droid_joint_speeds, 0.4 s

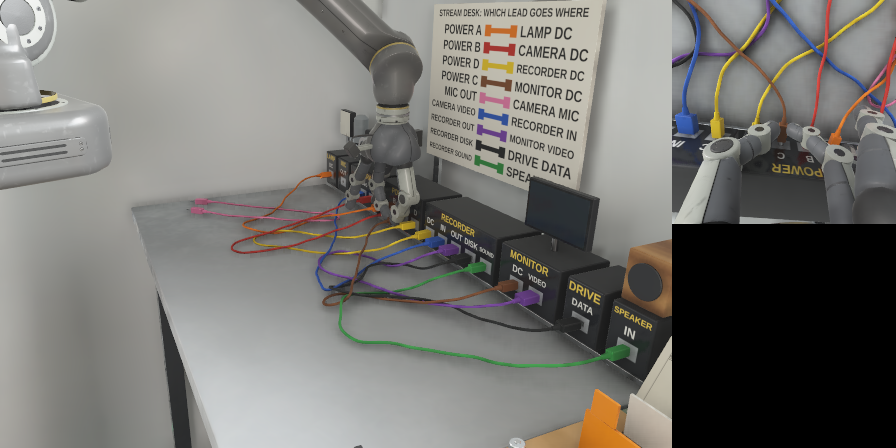R joints -17 60 -39 90 -115 -55 72, 663 -97 911, 4 1 -100, 18 98 2, 7, tips 0 -17 176, 30 99 175, 0 13 178, -30 95 176. Torso joints 878. Base. Camera -112 -824 1267, 62 71 -34, 75 -66 0

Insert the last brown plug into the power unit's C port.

[0.02, 0.01, 0.01, -0.03, 0.00, 0.00, -0.03, 1.00, 0.000, 0.011, -0.007, 0.000, 0.003, -0.003, 0.000, -0.014, -0.010, 0.000, -0.003, 0.003, 0.000, 0.000, 0.000, 0.000]
